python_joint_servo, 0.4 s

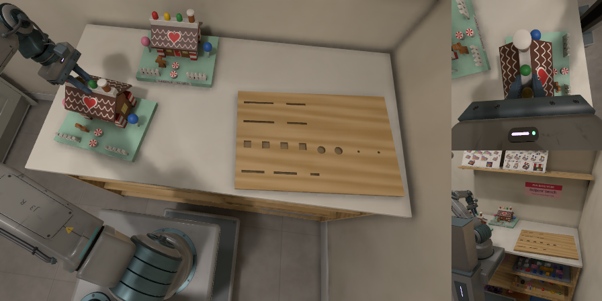R joints -72 62 -65 72 36 84 111, 523 333 176, -4 -34 -94, -99 13 0, 21. Torso joints 524. Base. Camera 144 -149 797, 34 5 -94, 13 -99 0
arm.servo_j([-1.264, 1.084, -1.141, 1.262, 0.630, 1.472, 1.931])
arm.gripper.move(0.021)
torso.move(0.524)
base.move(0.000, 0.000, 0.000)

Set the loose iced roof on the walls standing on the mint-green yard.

arm.servo_j([-1.266, 1.085, -1.139, 1.270, 0.632, 1.465, 1.929])
arm.gripper.move(0.000)
